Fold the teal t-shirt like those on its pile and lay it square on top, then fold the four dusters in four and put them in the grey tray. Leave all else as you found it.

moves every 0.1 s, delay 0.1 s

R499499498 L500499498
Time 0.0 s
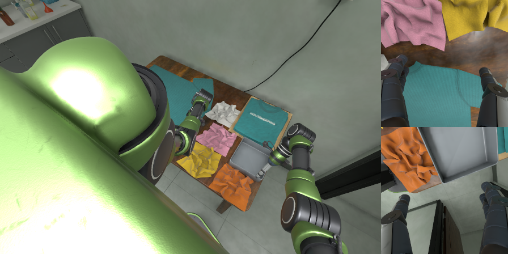C557 R592705325500600500579500562126t500425646i512574647m488574647e571625260 L502726395500600500421500438126t500575645i512426647m488426647e489645328 E552557

E491501
E467502
E433505
E399507
E374509
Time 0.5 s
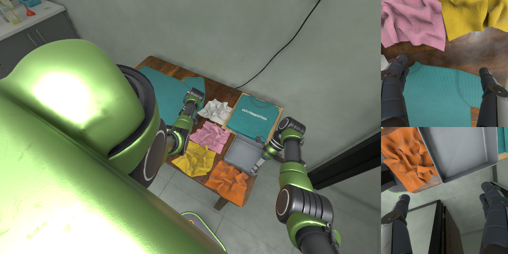C557 R586705331500600500574500567126t500425646i512574647m488574647e569624265 L491726395500600500425500433126t500575645i512426647m488426647e483644327 E543557

E363510
L500498499 E368509
E390508
E424505
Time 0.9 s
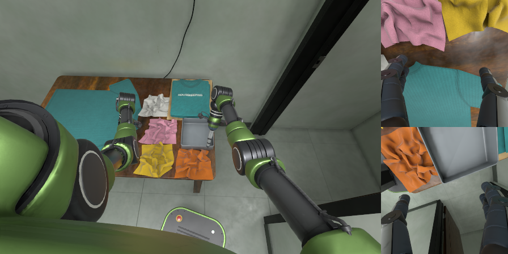C558 R529699367500600500533500594126t500425646i512574647m488574647e547618301 L416720378500600500467500406126t500575645i512426647m488426647e441639314 E511559

hold
hold
hold
hold
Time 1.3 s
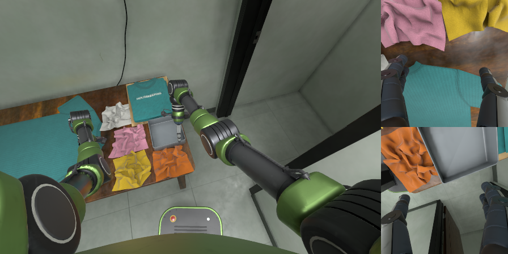C560 R490702365500600500500500600126t500425646i512574647m488574647e528621308 L379723337500600500500500400126t500575645i512426647m488426647e424641285 E500560

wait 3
B500501500
B500504501
B499509502
B499514503
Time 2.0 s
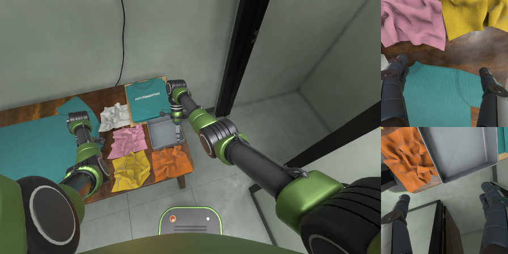C560 R487702365500600500499500600126t500425646i512574647m488574647e525621309 L377723336500600500501500400126t500575645i512426647m488426647e421641284 E500560

B498519503
B498523504
B497527505
B497531506
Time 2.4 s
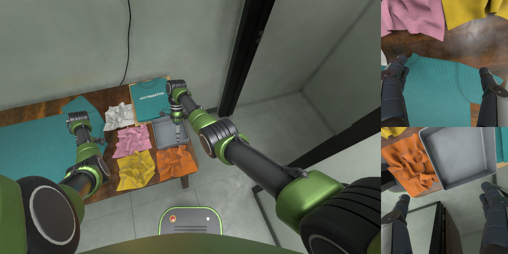C560 R483705368500600500500500600126t500425646i512574647m488574647e520625311 L373726340500600500500500400126t500575645i512426647m488426647e416645288 E500560

B497535507
B497539508
B496543508
B496547509
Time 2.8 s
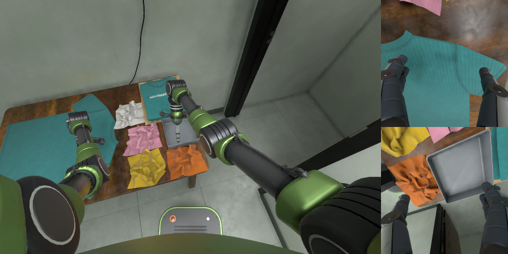C560 R476702365500600500500500600126t500425646i512574647m488574647e512621308 L366723338500600500500500400126t500575645i512426647m488426647e408641285 E500560

B496550509
B495553510
B495556511
B494558512
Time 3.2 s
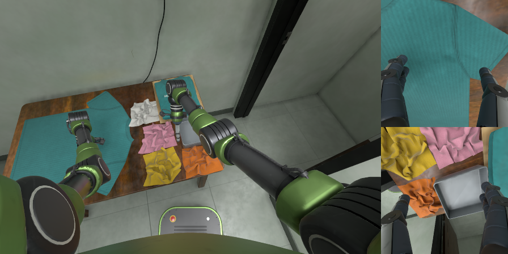C561 R483702364500600500500500600126t500425646i512574647m488574647e521622307 L372723336500600500500500400126t500575645i512426647m488426647e417642284 E500560

B494560512
B494562512
B495565512
B494566512
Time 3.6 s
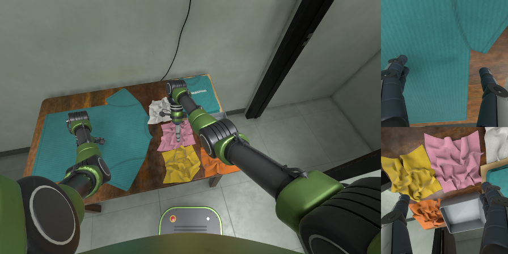C560 R479696368500600500500500600126t500425646i512574647m488574647e517616312 L368718340500600500500500400126t500575645i512426647m488426647e413636288 E500560

B494567513
B493567513
R502498498 B494568513
B493568513
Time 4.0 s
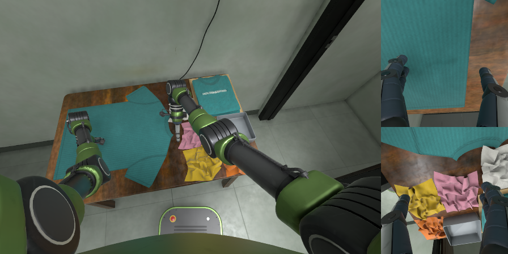C561 R475702363500600500500500600126t500425646i512574647m488574647e510622306 L365724335500600500500500400126t500575645i512426647m488426647e406642282 E500560

B494568513
B493568513
B494567513
L501499499 B494566513
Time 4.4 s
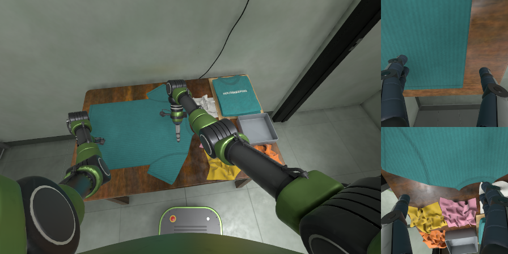C560 R476702364500600500499500600126t500425646i512574647m488574647e511622307 L366724336500600500501500400126t500575645i512426647m488426647e407642283 E500560

B494564512
B494562512
B494560512
B495558511
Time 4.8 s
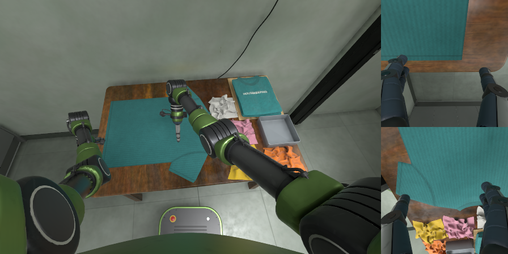C560 R479706367500600500498500600126t500425646i512574647m488574647e515626311 L369728338500600500502500400126t500575645i512426647m488426647e411646286 E500560

B495556510
B495553510
B495549510
B496546509
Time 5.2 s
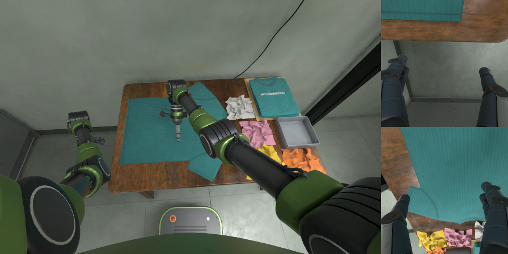C561 R480702364500600500499500600126t500425646i512574647m488574647e516622307 L369724336500600500501500400126t500575645i512426647m488426647e412642283 E500560

B497543508
B497539508
B497535507
B497531506
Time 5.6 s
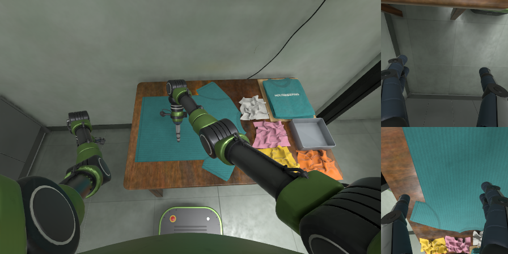C560 R481701367500600500500500600126t500425646i512574647m488574647e520621311 L370723339500600500500500400126t500575645i512426647m488426647e416641287 E500560

B497527505
B498522504
B498518503
B499513503
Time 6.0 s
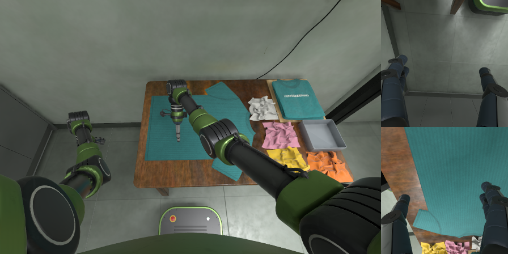C560 R486704367500600500499500600126t500425646i512574647m488574647e525624310 L375725339500600500501500400126t500575645i512426647m488426647e421644287 E500560

B499508502
B500504501
hold
hold
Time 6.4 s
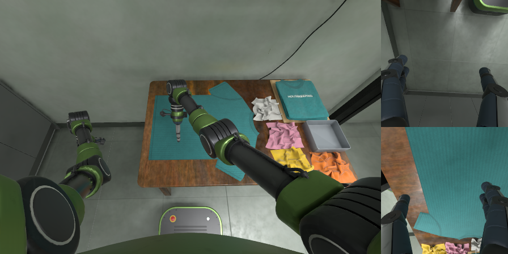C560 R483702368500600500500500600126t500425646i512574647m488574647e522622312 L373723340500600500500500400126t500575645i512426647m488426647e418642288 E500560

hold
hold
hold
R510507501502506499500t500506500i500494500m500494500 L503499499502498502500t500493500i500507500m500507500
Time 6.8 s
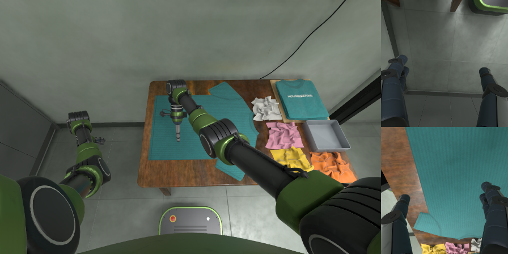C560 R483702368500600500500500600126t500425646i512574647m488574647e521622312 L372723340500600500500500400126t500575645i512426647m488426647e417642288 E500560

R519515503504511497500t500512500i500488500m500488500 L507499499503496504500t500488500i500512500m500512500
R528521504506516496500i500489500m500489500 L512500498505493506500t500488500i500512500m500512500
R530522504507518496500t500511499i500490499m500490499 L515499498507491508500t500489500i500511500m500511500
R531522503507520496500t500511500i500489500m500489500 L517500498509489510500t500489500i500511500m500511500
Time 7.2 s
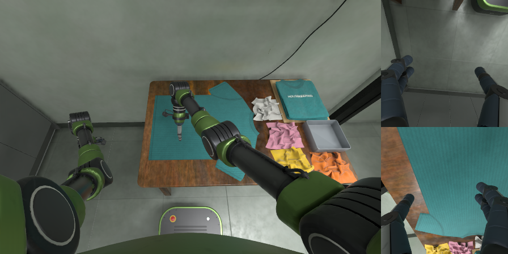C560 R487705369503600503508497600111t500435646i512563647m488563647e524624310 L374723340497600502504502400111t500565646i512437647m488437647e420643286 E500560

R531522502507520496500t500511500i500489500m500489500 L518501499511487511500t500489500i500511500m500511500
R531521501506520496500t500512500i500488500m500488500 L519501499512485511500t500489500i500511500m500511500
R531521500506520496500t500511500i500489500m500489500 L520501498512484511500t500489500i500511500m500511500
R530520499506520496500t500511500i500489500m500489500 L521501498512483510500t500489500i500511500m500511500
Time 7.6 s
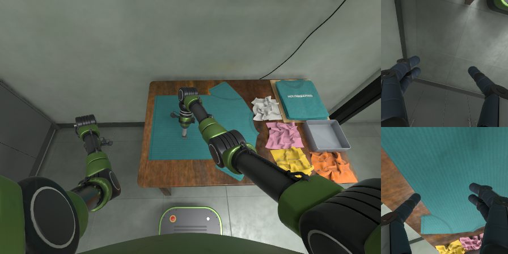C560 R496712371508599509529489595086t500448646i512551647m488551647e529631306 L378724341485598511516514402085t500552646i512449647m488449647e426649278 E500560

R531520497506520496500t500512500i500488500m500488500 L521502499512483509500t500489500i500511500m500511500
R530518496506520496500t500512500i500488500m500488500 L521502499512482508500t500489500i500512500m500512500
R530517494505520497500t500501500i500499500m500499500 L521502499512482508500t500497500i500502500m500502500
R530516493505520497500t500509498i500493499m500493499 L520501499512481507500t500492498i500507499m500507499
